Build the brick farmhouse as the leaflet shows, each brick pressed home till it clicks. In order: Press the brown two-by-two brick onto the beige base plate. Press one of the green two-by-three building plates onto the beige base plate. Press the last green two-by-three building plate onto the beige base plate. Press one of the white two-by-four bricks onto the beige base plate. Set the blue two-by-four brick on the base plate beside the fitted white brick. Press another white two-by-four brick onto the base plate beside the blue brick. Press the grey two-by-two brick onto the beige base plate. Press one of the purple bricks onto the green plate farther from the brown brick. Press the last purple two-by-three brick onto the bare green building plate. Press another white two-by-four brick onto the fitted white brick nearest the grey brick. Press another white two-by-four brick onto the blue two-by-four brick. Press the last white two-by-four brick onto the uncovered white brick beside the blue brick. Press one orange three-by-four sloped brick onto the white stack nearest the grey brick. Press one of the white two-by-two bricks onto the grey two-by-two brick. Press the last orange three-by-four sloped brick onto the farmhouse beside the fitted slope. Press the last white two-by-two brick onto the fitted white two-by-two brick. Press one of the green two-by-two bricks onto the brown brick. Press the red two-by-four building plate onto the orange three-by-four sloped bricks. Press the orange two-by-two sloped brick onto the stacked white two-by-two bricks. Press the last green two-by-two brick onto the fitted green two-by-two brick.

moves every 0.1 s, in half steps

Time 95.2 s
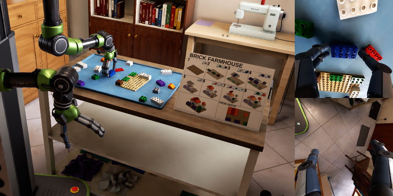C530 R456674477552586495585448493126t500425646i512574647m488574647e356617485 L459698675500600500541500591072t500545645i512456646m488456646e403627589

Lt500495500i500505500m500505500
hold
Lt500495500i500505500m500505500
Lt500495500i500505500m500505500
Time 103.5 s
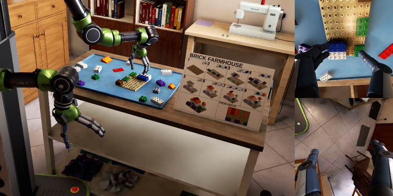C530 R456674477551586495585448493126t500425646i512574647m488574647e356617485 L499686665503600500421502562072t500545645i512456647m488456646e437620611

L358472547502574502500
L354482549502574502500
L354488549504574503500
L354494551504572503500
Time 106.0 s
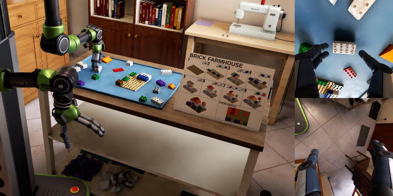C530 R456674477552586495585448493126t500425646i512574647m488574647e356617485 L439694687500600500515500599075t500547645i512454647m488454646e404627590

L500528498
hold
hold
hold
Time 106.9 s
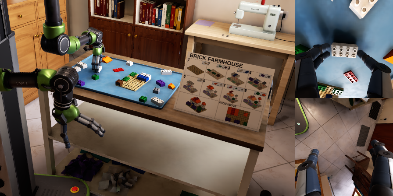C530 R456674477551586495585448493126t500425646i512574647m488574647e356617485 L439697687500600500515500599066t500542645i512458647m488458646e404627591

Lt500495500i500505500m500505500
Lt500495500i500505500m500505500
Lt500500501i500501500m500505500
Lt500489499i500508499m500508499
Lt500476494i500517497m500517497
Lt500466489i500525494m500524494
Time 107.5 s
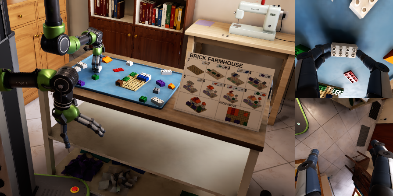C530 R456674477551586495585448493126t500425646i512574647m488574647e356617485 L439697687500600500515500599058t500538645i512462646m488462646e404627591

L502488498500498500500t500468490m500525495
L511466494500494500500t500469490i500527494m500527494
L533448483500482500500
L566442466500466498500
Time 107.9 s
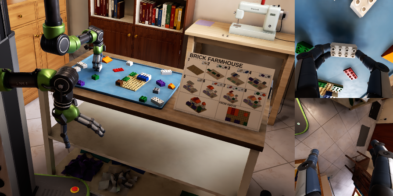C530 R456674477552586495585448493126t500425646i512574647m488574647e356617485 L441694686500600500512500599057t500536645i512462646m488462646e404627590

L595446453500452498500
L614456446500442498500
L623464443500436500500
L625472442500432498500
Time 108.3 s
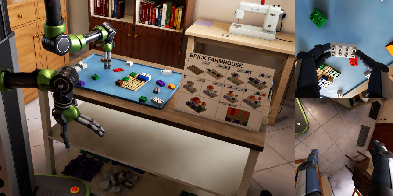C530 R455674477552586495585448493126t500425646i512574647m488574647e356617485 L454687679500600500488500599057t500536645i512462646m488462646e406628593

L628478440500432498500
L628484438498430498500
L628490438498430498500
L628494438498428498500
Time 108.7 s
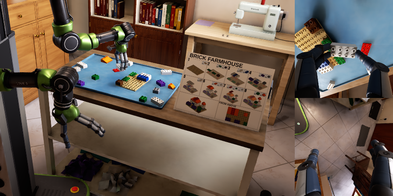C530 R456674477551586495585448493126t500425646i512574647m488574647e356617485 L474684670501600500453500588057t500536645i512462646m488462646e417626601

L628502438498428500500
L626508438498428500500
L610518445498436500500
L582526459498450500500
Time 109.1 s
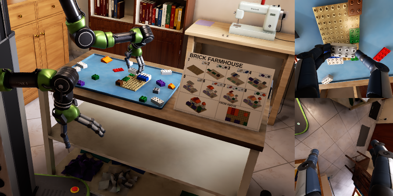C530 R456674477551586495585448493126t500425646i512574647m488574647e356617485 L497685659501600500420501560057t500536645i512462646m488462646e434622608

L553526474498466498500
L527520484498480498500
L512510492
hold
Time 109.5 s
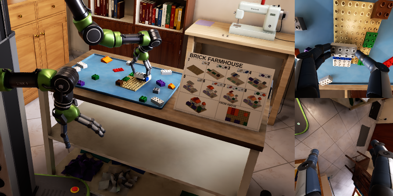C530 R456674477551586495585448493126t500425646i512574647m488574647e356617485 L503689656502600500412501548057t500536645i512462646m488462646e442618610

L500500498
hold
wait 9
L496498499
hold
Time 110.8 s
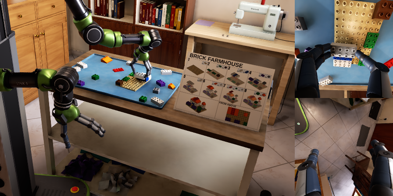C530 R456674477551586495585448493126t500425646i512574647m488574647e356617485 L504689655502600500412502547057t500536645i512462646m488462646e442618610

hold
hold
hold
L498500500500500502500
L498506498
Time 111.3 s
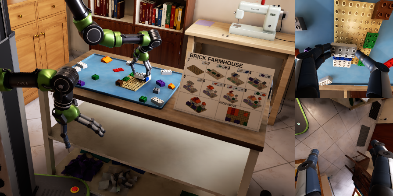C530 R456674477551586495585448493126t500425646i512574647m488574647e356617485 L504689655502600499412502547057t500536645i512462646m488462646e442618610

L498518498
L496528497
L498528502
L500522502
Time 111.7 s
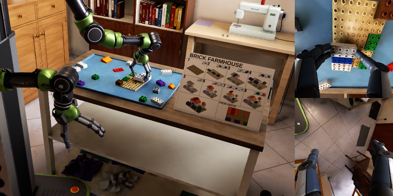C530 R456674477551586495585448493126t500425646i512574647m488574647e356617485 L503693655501600499412501547057t500536645i512462646m488462646e443618610

L502514502
L504510501
L504506501
hold
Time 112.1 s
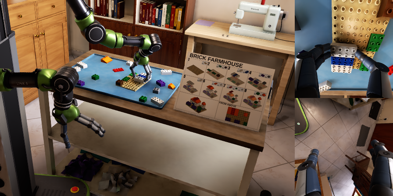C530 R456674477551586495585448493126t500425646i512574647m488574647e356617485 L504695656501600499412501547057t500536644i512462646m488462646e444617611

L500502502
L498502502
L495502503
L493502505
L491502505
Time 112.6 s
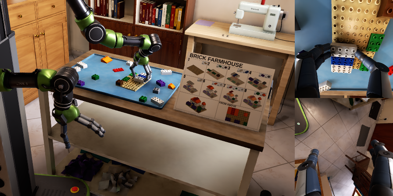C530 R456674477551586495585448493126t500425646i512574647m488574647e356617485 L504695656501600499412501547057t500536644i512462646m488462646e444617611

hold
L496502501
L498504498
L498512498
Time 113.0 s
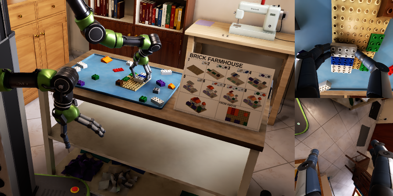C530 R456674477551586495585448493126t500425646i512574647m488574647e356617485 L504695656501600499412501547057t500536644i512462646m488462646e444617611

L498520498
L498528500500500498500
L496534499498500498500
L496534499
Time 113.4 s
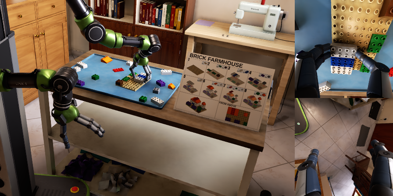C530 R455674477552586496585448493126t500425646i512574647m488574647e356617485 L504697656502600499412502547057t500536644i512462646m488462646e444617612

hold
L496528499498500500500
L496526499
L496514499500500502500
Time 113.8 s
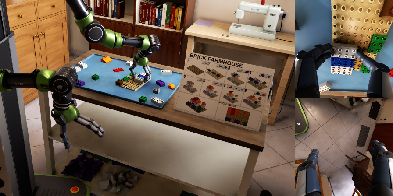C530 R455675477552586496585448492126t500425646i512574647m488574647e356617485 L504697656503600499412503547057t500536644i512462646m488462646e444617612

L496504499501500504500
L496502499
hold
hold
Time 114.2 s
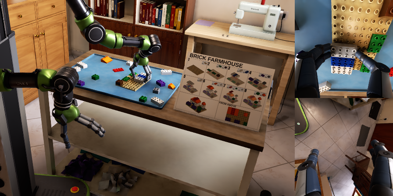C530 R456674477551586495585448493126t500425646i512574647m488574647e356617485 L504696656502600500412502547057t500536644i512462646m488462646e444617611

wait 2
L498500500t500484497i500513498m500513498
L498498500t500501500i500501500m500501500
L500494500500500500500t500501500i500499500m500499500
L498488500t500502500i500497500m500497500
L498470498t500503500i500496500m500496500
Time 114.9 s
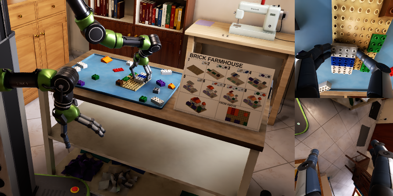C530 R456674477551586495585448493126t500425646i512574647m488574647e356617485 L504696656502600499412502547061t500539644i512461646m488461646e444617611

L501448494500506500500t500506500i500494500m500494500
L518442475502536500500t500506501i500496500m500496500
L538448454502570500500
L553464436502598502500t500502501
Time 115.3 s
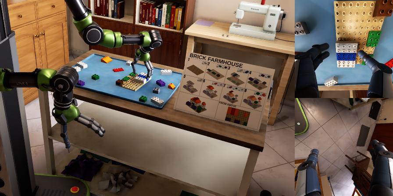C530 R456674477551586495585448493126t500425646i512574647m488574647e356617485 L506688653502600499419502559072t500545645i512456646m488456646e441619608

L563476427502610502500
L563486423502616502500
L564494421502618500500
L564502421502618500500
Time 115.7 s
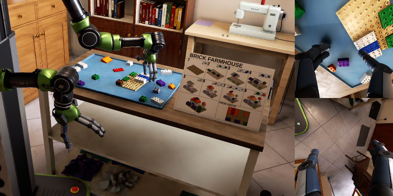C530 R456674477551586495585448493126t500425646i512574647m488574647e356617485 L515686643500600499461501592073t500546645i512456646m488456646e439621602

L561510425502614500500
L553518436502598500500
L543524450500578500500
L526520468500548498500
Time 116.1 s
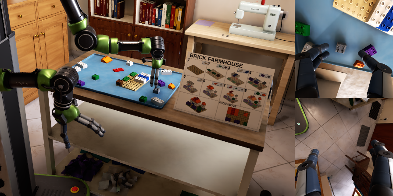C530 R456674477551586495585448493126t500425646i512574647m488574647e356617485 L525687632499600500519500598073t500546645i512456646m488456646e437622598

hold
L503504492500510498500
hold
hold
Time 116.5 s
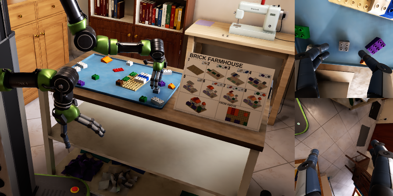C530 R456674477551586495585448493126t500425646i512574647m488574647e356617485 L527689629500600500535500594073t500546645i512456646m488456646e437622598

hold
L498518500498502500500t500491500i500509500m500509500
L498536498t500487500i500512500m500512500
L498546498498504500500t500488500i500512500m500512500
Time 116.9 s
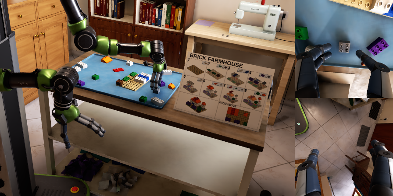C530 R456674477551586495585448493126t500425646i512574647m488574647e356617485 L527693628500600500536500593056t500537645i512464646m488464646e437622598

L498544498t500497500i500503500m500503500
L496530499t500487498i500510499m500510499
Lt500498500i500501500m500501500
L498504500t500487498i500510499m500510499
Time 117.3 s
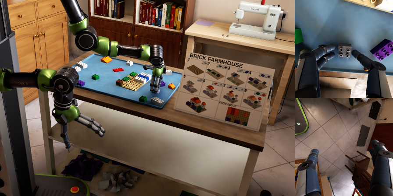C530 R456674477551586495585448493126t500425646i512574647m488574647e356617485 L527697628500600500537501593041t500528644i512470646m488470646e438621598

Lt500503501i500500501m500500501
hold
hold
hold
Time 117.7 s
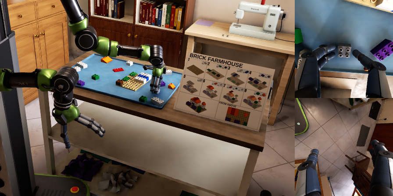C530 R456674477551586495585448493126t500425646i512574647m488574647e356617485 L527698628500600500537501593042t500531645i512471647m488471647e438621598

Lt500496500i500505500m500504500
Lm500505500
Lt500495500i500505500m500505500
Lt500495500i500505500m500505500
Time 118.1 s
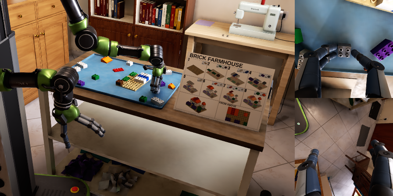C530 R456674477551586495585448493126t500425646i512574647m488574647e356617485 L527698628500600500537501593034t500527645i512475647m488475647e438621598

Lt500495500i500505500m500505500
Lt500495500i500505500m500505500
Lt500501500i500501500m500502500
Lt500489496i500509497m500508497
Lt500478491i500517494m500517494
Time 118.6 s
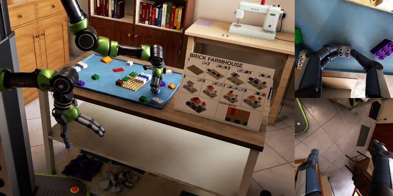C530 R456674477551586495585448493126t500425646i512574647m488574647e356617485 L527698628500600500537501593028t500524645i512478647m488478647e438621598

Lt500469485i500524490m500523490
L498496500t500471486
L492480501i500524490m500524490
L481464505500502500500t500473487
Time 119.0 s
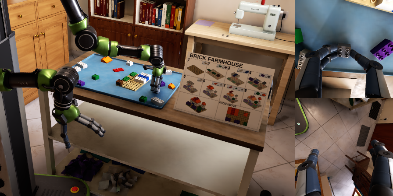C530 R456674477551586495585448493126t500425646i512574647m488574647e356617485 L527697628500600499537501593025t500521644i512479646m488479646e438621598

L453456514498506500500t500473488
L421458523498510502500
L398466530496512501500
L385476534498512502500
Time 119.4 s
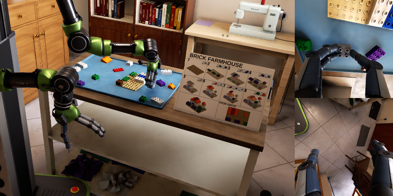C530 R456674477551586495585448493126t500425646i512574647m488574647e356617485 L520691631500600499540501592025t500521644i512479646m488479646e427625597

L383488533498512502500
L387500532498510502500
L409510525498508502500
L434516519498506502500
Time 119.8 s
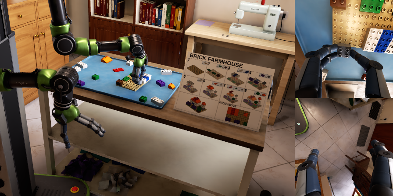C530 R456674477551586495585448493126t500425646i512574647m488574647e356617485 L502690636499600497545503589025t500521644i512479646m488479646e412627595

L460516512
L479512507
hold
hold
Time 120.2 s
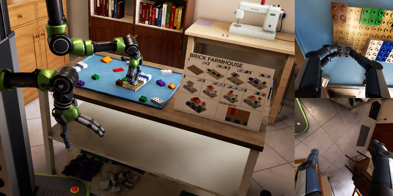C530 R456674477551586495585448493126t500425646i512574647m488574647e356617485 L495692638498600496547504588025t500521644i512479646m488479646e408627593

hold
hold
L498498500
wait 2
L498508500500498500500
L498516498
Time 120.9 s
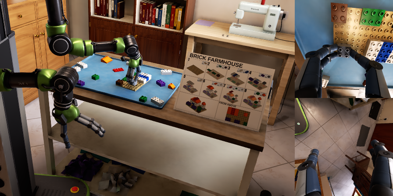C530 R456674477551586495585448493126t500425646i512574647m488574647e356617485 L495692638498600496547504588025t500521644i512479646m488479646e408627593

L496520497498498500500
L497516495
L494510499
L494506501
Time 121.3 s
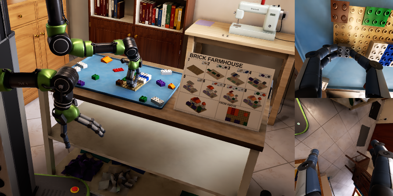C530 R456674477551586495585448493126t500425646i512574647m488574647e356617485 L495695638498600495546505588025t500521644i512479646m488479646e408627593

L499502506
L505502505
L506502501
L507502495
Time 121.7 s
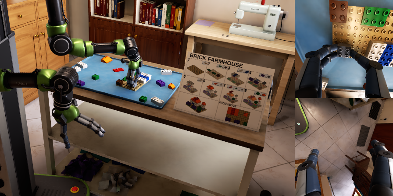C530 R455674477552586495585448493126t500425646i512574647m488574647e356617485 L495695638498600495546505588025t500521644i512479646m488479646e409627594

L501502492
L497502491
L494502497
L491502505
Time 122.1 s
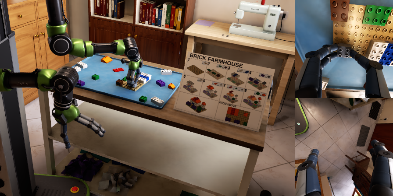C530 R456674477551586495585448493126t500425646i512574647m488574647e356617485 L495695638498600496546505588025t500521644i512479646m488479646e409627594

L495502505
L498504502
L500508500
L500516500t500474489i500525490
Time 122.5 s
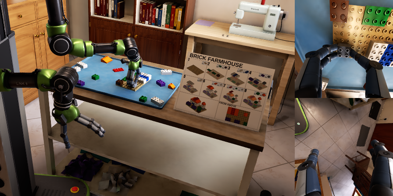C530 R456674477552586495585448493126t500425646i512574647m488574647e356617485 L495696638498600495546505588025t500521644i512479646m488479646e409627594

L498522500
L498526500
hold
Lt500473487i500524491m500523491
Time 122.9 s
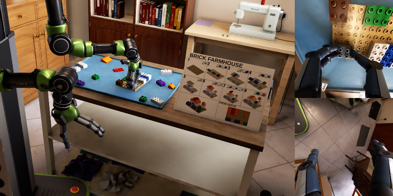C530 R455674477552586496585448492126t500425646i512574647m488574647e356617485 L495697638499600496546504588025t500521644i512479646m488479646e409627594

hold
hold
L498512500
L498504500
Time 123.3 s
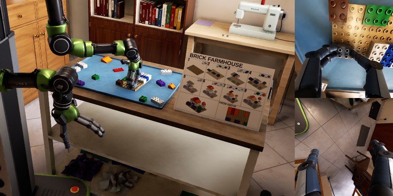C530 R455674477552586495585448493126t500425646i512574647m488574647e356617485 L495697638498600496546505588025t500520643i512478646m488478646e409627594

L498502500
hold
L498504500
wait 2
L498500500t500486495i500513496m500512496
L498498500t500499500i500501500m500501500
L498496500t500501500i500499500m500499500
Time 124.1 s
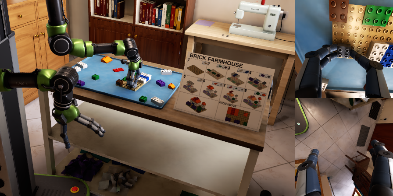C530 R456674477551586495585448493126t500425646i512574647m488574647e356617485 L495696638498600495546505588026t500521644i512478646m488478646e409627594

L498490500t500502500i500497500m500497500
L498474500t500503500i500497500m500497500
L504456503500502498500t500503500i500497500m500497500
L527444511500510498500
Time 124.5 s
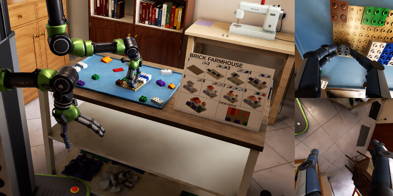C530 R456674477551586495585448493126t500425646i512574647m488574647e356617485 L495694638498600495546505588032t500524644i512475647m488475646e408627593

L553442521500522498500t500502501i500497500m500497500
L586452533502532498500t500503501
L605466540503540496500t500503501
L616482544505544497500
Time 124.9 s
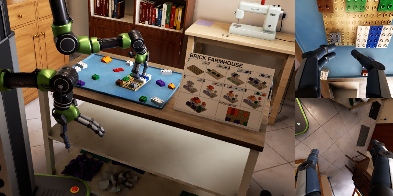C530 R456674477552586495585448493126t500425646i512574647m488574647e356617485 L506686642498600496559504581039t500528645i512472647m488472647e417627597

L620492546505544497500
L618502546505544497500t500501500
L610510543505542497500
L589518535503534496500
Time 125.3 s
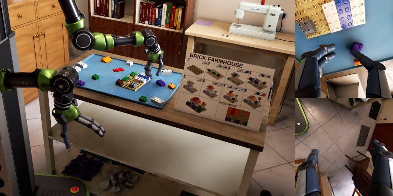C530 R456674477551586495585448493126t500425646i512574647m488574647e356617485 L525686649499600499576502564040t500529645i512472647m488472647e433622604

L567524525503526496500
L538520514
hold
hold
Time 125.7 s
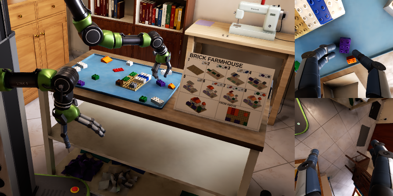C530 R456674477551586495585448493126t500425646i512574647m488574647e356617485 L534689652500600500583500555040t500529645i512472647m488472647e441619608

hold
L498498500
hold
L498508502t500502500i500498500m500498500
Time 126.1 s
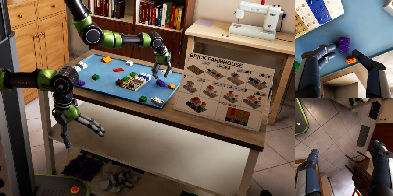C530 R456674477551586495585448493126t500425646i512574647m488574647e356617485 L534689652500600500583500555040t500529645i512472647m488472647e441619608

L500528502
L500542502
L500546502
L498536500
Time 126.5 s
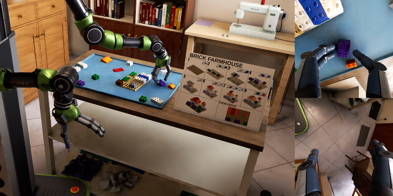C530 R456674477551586495585448493126t500425646i512574647m488574647e356617485 L534696653500600500583500555044t500531645i512470647m488470647e443618609

hold
hold
hold
hold
Lt500496500i500505500m500505500
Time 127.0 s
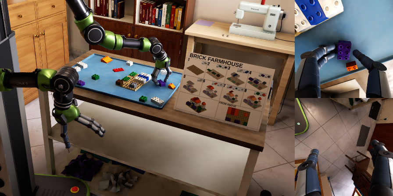C530 R456674477551586495585448493126t500425646i512574647m488574647e356617485 L534697653500600500583500555044t500531645i512470647m488470647e443618609

hold
Lt500496500i500505500m500505500
Lt500496500i500505500m500505500
Lt500496500i500505500m500505500
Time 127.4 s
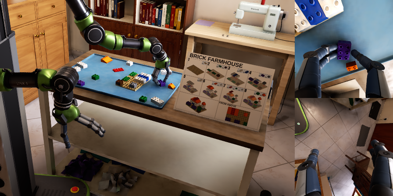C530 R456674477551586495585448493126t500425646i512574647m488574647e356617485 L534698653500600500583500555033t500526645i512476647m488476647e443618609

Lt500496500i500505500m500505500
Lt500496500i500505500m500505500
Lt500499500i500501500m500501500
Lt500489496i500509497m500509497
Lt500478491i500518493m500517494
